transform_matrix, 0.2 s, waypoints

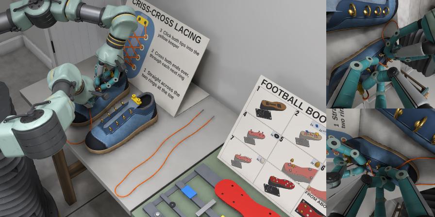R 497 -8 97, 30 52 -80, -85 -24 -48, 7, tips 0 24 114, 5 1 144, -6 1 144. L 534 12 123, -45 -13 -88, -66 -61 43, 21, tips 0 -29 102, 12 -7 147, -12 -7 146. Base. Camera 423 -1027 1000, 22 68 -70, 95 -31 0
right matrix: 0.436 -0.847 0.304 0.497 -0.821 -0.236 0.520 -0.008 -0.369 -0.476 -0.798 0.097; gripper: 0.007; thumb: 0.000 0.024 0.114; index: 0.005 0.001 0.144; middle: -0.006 0.001 0.144
left matrix: 0.596 -0.663 -0.454 0.534 -0.780 -0.611 -0.132 0.012 -0.190 0.433 -0.881 0.123; gripper: 0.021; thumb: 0.000 -0.029 0.102; index: 0.012 -0.007 0.147; middle: -0.012 -0.007 0.146
base: 0.000 0.000 0.000

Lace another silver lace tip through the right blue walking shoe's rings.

right matrix: 0.548 -0.747 0.376 0.499 -0.767 -0.269 0.582 -0.008 -0.334 -0.607 -0.721 0.095; gripper: 0.016; thumb: 0.000 0.024 0.113; index: -0.012 -0.002 0.133; middle: 0.012 -0.003 0.133
left thumb: 0.000 -0.028 0.100; middle: -0.011 -0.007 0.147
